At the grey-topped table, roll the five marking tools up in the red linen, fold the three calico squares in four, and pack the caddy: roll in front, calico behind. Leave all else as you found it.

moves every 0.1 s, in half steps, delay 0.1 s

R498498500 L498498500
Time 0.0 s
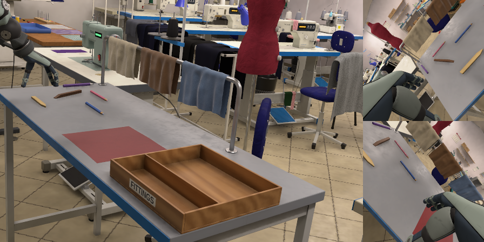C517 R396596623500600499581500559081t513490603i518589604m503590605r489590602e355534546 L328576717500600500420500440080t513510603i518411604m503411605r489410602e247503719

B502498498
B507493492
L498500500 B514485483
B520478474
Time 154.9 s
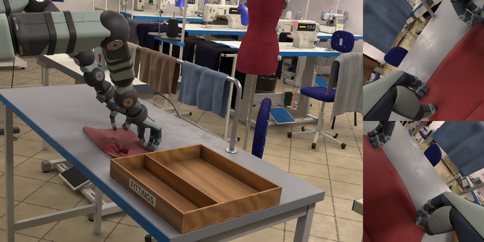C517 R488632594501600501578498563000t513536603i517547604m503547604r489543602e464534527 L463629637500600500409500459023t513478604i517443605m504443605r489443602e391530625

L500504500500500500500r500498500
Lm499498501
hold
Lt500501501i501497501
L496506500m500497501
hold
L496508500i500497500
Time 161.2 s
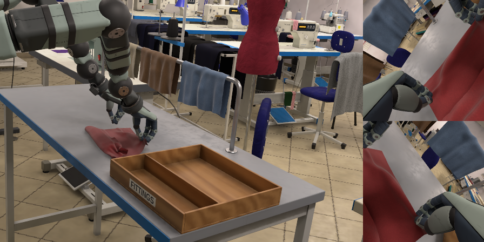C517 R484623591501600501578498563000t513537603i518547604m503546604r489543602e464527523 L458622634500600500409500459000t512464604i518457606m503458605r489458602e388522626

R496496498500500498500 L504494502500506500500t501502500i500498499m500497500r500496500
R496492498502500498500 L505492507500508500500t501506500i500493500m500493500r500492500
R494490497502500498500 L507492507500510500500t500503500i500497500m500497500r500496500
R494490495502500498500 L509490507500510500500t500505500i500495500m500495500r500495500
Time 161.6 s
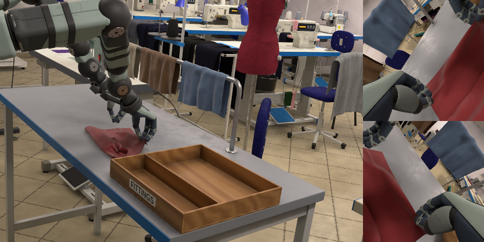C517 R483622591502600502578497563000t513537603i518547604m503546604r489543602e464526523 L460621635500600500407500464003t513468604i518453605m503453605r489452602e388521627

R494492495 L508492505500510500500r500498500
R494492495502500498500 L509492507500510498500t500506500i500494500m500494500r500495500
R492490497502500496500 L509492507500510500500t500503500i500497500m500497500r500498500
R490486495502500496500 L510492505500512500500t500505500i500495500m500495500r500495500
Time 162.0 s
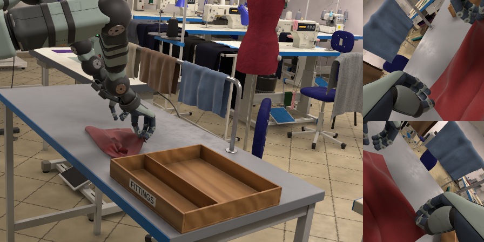C517 R483620590504600503578495563000t513537603i518547604m503546604r489543602e464525522 L462620636500600500404500471012t512473604i518448605m503448605r489448602e387522627

R488484495502498496500 L512492503500514500500i500498500m500498500r500497500
R487484493505500494500 L514492503500514500500t500506500i500495500m500495500r500494500
R485486490505500492500 L518494502500516500500t500503500i500497500m500498500r500497500
R485488490505500494500 L520496500500518498500t500505500i500495500m500495500r500495500
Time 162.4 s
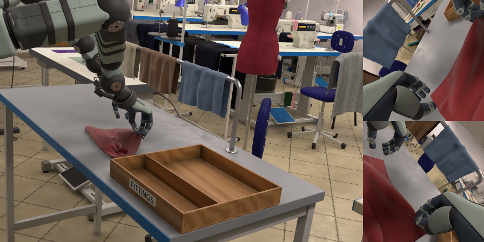C517 R480617589508600506577490563000t513537603i518547604m503546604r489543602e464522521 L465618637500600500402500482021t512478604i518444605m503444605r489443602e388523627

R485488492505500494500 L520496498498518498500t500502500i500498500m500497500r500498500
R486490495 L516496500498514500500t500505500i500495500m500495500r500495500
R490494497502500498500 L508498499500508500500t500507500i500493500m500493500r500493500
R496496498500500498500 L502498498
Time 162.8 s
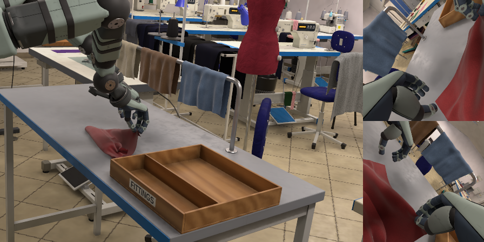C517 R478616588510599509577486563000t513537603i518547604m503546604r489543602e464521520 L469618637500600500400500492031t512482604i518439605m503439605r489438602e389526626

hold
hold
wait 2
L495504493
L491510489r500501500
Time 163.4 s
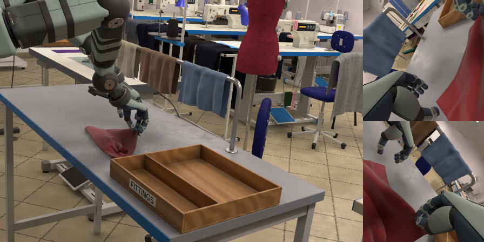C517 R478615588511599509577486563000t513537603i518547604m503546604r489543602e464521520 L470618637500600500400500492039t512486604i518435605m503435605r489434602e389526626

L489514485500498498500i500501500m500501500
L486520481500496498500t501499500
L486524481500496498500t501495500i500502500
L489526485t500499500i500501500
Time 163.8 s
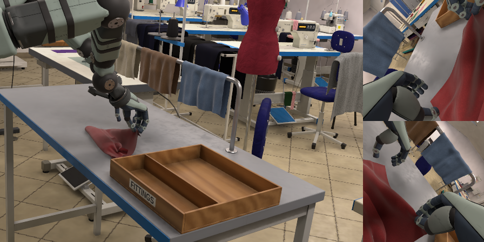C517 R478615588511599509577486563000t513537603i518547604m503546604r489543602e464521520 L467622634501600500400501491038t512486604i518436605m503436605r489435602e390527626

L493524491
L494522497
L496516500
L498510500
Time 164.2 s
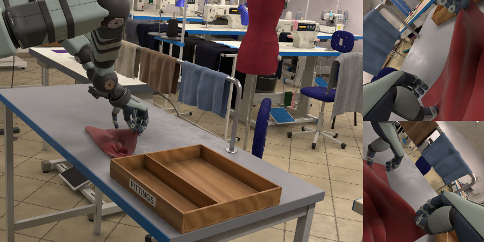C517 R478615588511599509577486563000t513537603i518547604m503546604r489543602e464521520 L466627633501600500400501490036t512485604i518436605m503436605r489435602e390530626

L498504500
hold
hold
L498500498
L498504498
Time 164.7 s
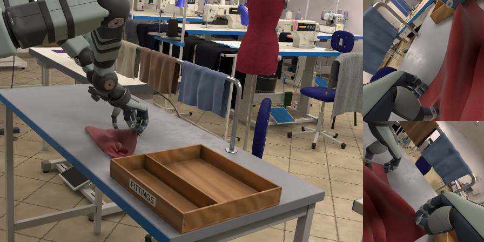C517 R478615588511599509577486563000t513537603i518547604m503546604r489543602e464521520 L466628633501600500400501490036t512485604i518436605m503436605r489435602e391531626

L498508498
L498508500
L496510500
R498500500
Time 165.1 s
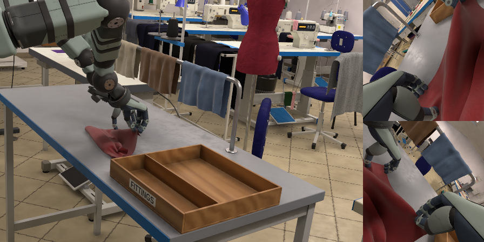C517 R478615588511599509577486563000t513537603i518547604m503546604r489543602e464521520 L467629633502600500400502490037t512486604i518436605m503436605r489435602e391532626

Lt500500501
L496510500500498500500i500499500m501500501
hold
L496510500
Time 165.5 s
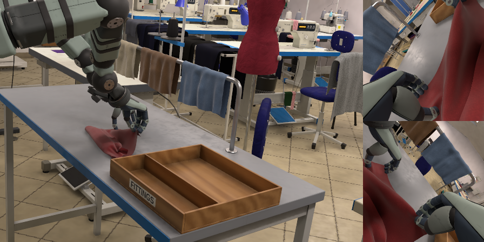C517 R478615588511599509577486563000t513537603i518547604m503546604r489543602e464521520 L467629633502600500401502489037t512486604i518436605m503436605r489435602e391532626

Lt501499500
Lm499499500
hold
Lt500498500
hold
Li500501500m500501500r500501500
L494510499t500495500i500502500r500504500
Lt501489498i500505499m500503499r500506500
L494508499t501482497i500509499m500505499
